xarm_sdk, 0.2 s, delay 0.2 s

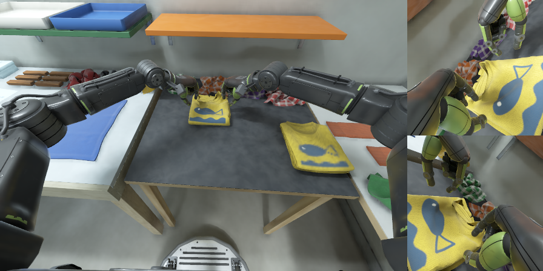R 643 -88 76, 19 15 -97, 76 60 24, 15, tips 15 26 124, 15 68 126, 7 44 75, -10 40 66, -21 39 59. L 646 59 73, 18 -15 -97, -73 64 -24, 15, tips 15 -26 124, 15 -67 125, 7 -43 74, -10 -40 66, -21 -39 59. Base. Camera 102 1 470, 66 1 -75, 2 -100 0
right.set_servo_cartesian([643.1, -88.4, 75.5, 165.8, -0.1, 128.0])
right.set_gripper_position(131)
right.move_thumb(15.0, 25.7, 124.4)
right.move_index(15.4, 67.6, 125.6)
right.move_middle(6.5, 43.6, 74.7)
right.move_ring(-9.8, 40.0, 66.2)
right.move_little(-21.5, 39.2, 59.4)
left.set_servo_cartesian([645.8, 58.8, 72.9, -166.2, 0.2, -131.0])
left.set_gripper_position(130)
left.move_thumb(14.9, -25.7, 124.2)
left.move_index(15.2, -67.3, 125.4)
left.move_middle(6.6, -43.5, 74.2)
left.move_ring(-10.0, -39.9, 66.3)
left.move_little(-21.2, -39.0, 59.4)
base.move(0.0, 0.0, 0.0)

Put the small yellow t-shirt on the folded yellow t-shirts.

right.set_servo_cartesian([594.6, -78.7, 66.8, 165.3, -0.1, 129.3])
right.set_gripper_position(129)
right.move_thumb(15.1, 25.7, 124.4)
right.move_index(15.3, 67.8, 125.6)
right.move_ring(-10.0, 40.7, 65.8)
right.move_little(-21.3, 39.4, 59.3)
left.set_servo_cartesian([595.7, 56.6, 62.9, -165.8, -0.1, -132.2])
left.set_gripper_position(131)
left.move_thumb(15.1, -26.1, 124.2)
left.move_index(15.1, -67.5, 125.4)
left.move_middle(6.5, -43.4, 73.4)
left.move_ring(-10.0, -39.9, 66.2)
left.move_little(-21.3, -39.5, 59.0)
base.move(-0.1, 0.0, 0.0)
